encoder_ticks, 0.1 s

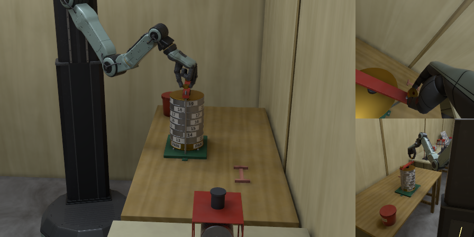R joints -40 36 95 15 -96 -19, 537 475 361, 0 0 -100, 42 91 0, 13, tips 20 33 149, 21 77 150, 8 54 75, -14 51 68. Torso joints 787. Base. Camera 2605 43 985, -92 18 -35, 19 98 0
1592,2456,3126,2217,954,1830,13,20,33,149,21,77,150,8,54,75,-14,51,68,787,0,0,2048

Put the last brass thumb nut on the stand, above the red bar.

1592,2453,3125,2216,958,1829,0,21,46,146,23,64,147,8,54,75,-14,51,68,787,0,0,2048
